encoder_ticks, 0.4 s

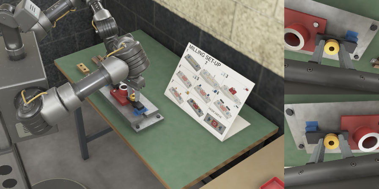R joints 111 -1 -112 94 -66 18 -21, 497 -6 92, 1 -1 -100, -44 90 -1, 33. L joints 116 20 -119 119 -62 12 22, 456 152 92, 1 0 -100, -28 96 0, 33. Torso joints 696. Base. Camera 108 -1228 1163, 26 73 -64, 94 -34 -1
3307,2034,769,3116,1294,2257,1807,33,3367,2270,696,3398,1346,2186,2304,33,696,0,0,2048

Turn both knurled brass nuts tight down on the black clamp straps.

3280,2040,807,3098,1248,2251,2400,24,3388,2259,660,3400,1384,2192,1697,0,695,0,0,2048
